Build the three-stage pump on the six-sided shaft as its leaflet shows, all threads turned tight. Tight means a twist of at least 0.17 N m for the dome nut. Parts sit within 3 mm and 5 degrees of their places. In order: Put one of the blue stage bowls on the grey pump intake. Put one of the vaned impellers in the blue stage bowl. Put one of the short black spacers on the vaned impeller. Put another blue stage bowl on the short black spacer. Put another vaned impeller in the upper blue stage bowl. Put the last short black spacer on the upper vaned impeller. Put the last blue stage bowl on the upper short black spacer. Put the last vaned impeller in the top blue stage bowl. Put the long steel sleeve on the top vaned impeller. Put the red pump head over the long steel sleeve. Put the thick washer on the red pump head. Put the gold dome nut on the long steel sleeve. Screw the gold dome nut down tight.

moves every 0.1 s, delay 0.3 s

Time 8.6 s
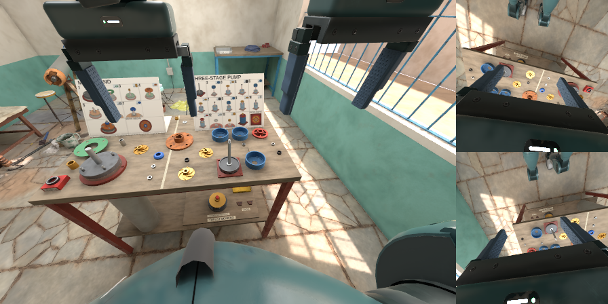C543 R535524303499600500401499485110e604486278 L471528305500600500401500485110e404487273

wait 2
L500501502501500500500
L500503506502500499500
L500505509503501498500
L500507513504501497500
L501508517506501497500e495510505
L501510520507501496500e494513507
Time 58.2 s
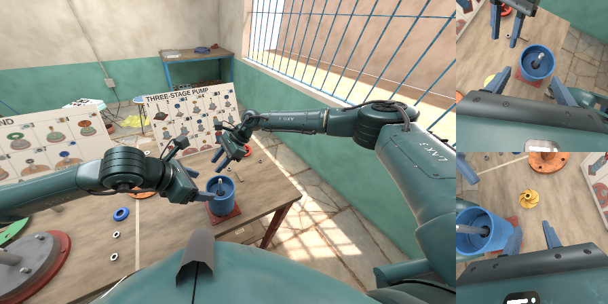C543 R481606343441577474459500591042e572542319 L478588313550579536559500419073e379557265

R472507489500492500500 L446510499495500506500
R483504494500496500500 L445510499496500507500
R492502497 L446510500496500507500
L446510500495500507500
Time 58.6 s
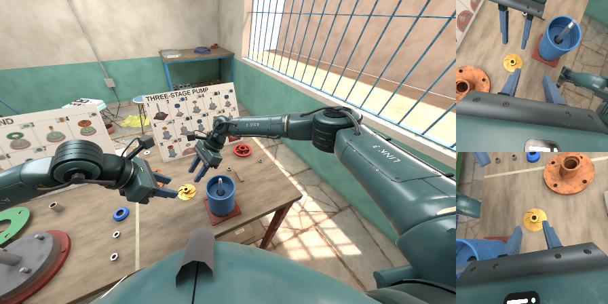C543 R462611335448577463442500582042e554547320 L451593313542586530558500419042e370550249

L445510499494500507500
L445509499495500507500
L446509500495500508500
L446510500495500508500e498491491
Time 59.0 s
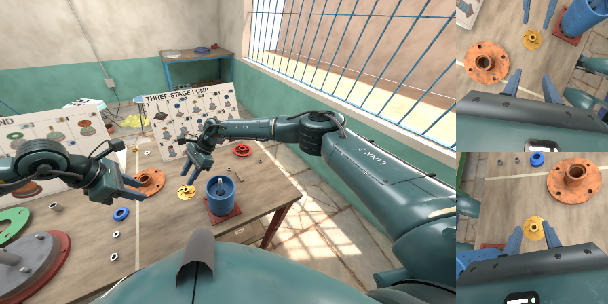C543 R460611334448577462441500581042e551547320 L430596313534591524558500419042e367546237

L445510499495500507500
L445509499495500507500
L446510499495500507500
L446510500495499507500
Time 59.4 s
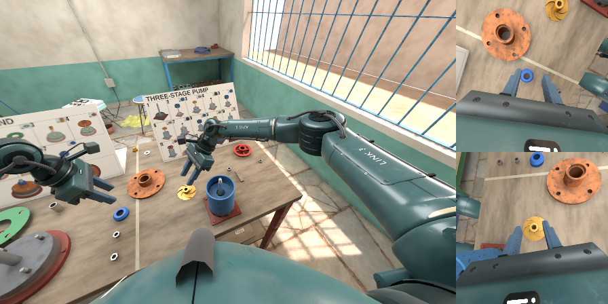C543 R460611334448577462442500581042e552547320 L406601313524596517558500419042e366542232

L445510499495499507500
L445510499496500507500
L445509500496500507500
L446509500496500507500
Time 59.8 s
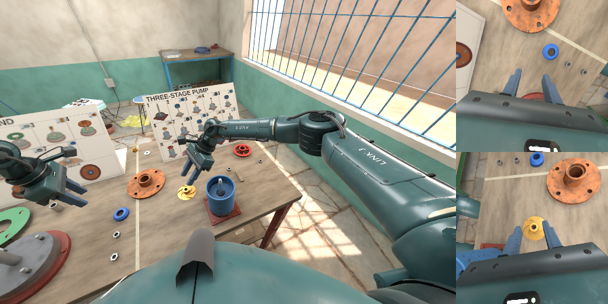C543 R460612334448577462442500581042e552547320 L382605312514599510559499419042e366543232

L448509500496500506500
L453508499497500505500
L465505500498500504500
L478503500499500503500
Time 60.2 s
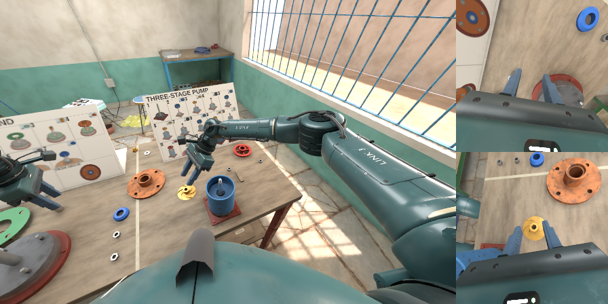C543 R460612334448577462442500581042e552547320 L356610312504600502559499419042e366545237

L490502501
hold
L500500500
hold
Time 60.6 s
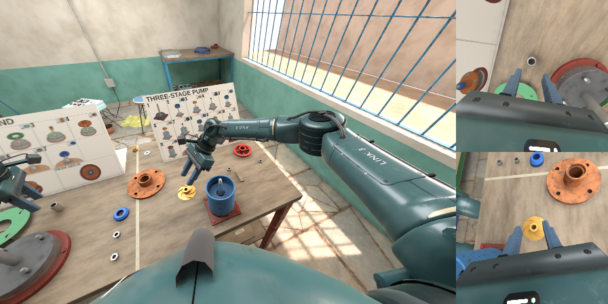C543 R460612334448577462442500581042e552547320 L345612312501600500559500419042e367546240

R500501500
R498506498
R495513496
R493522494
R492527494
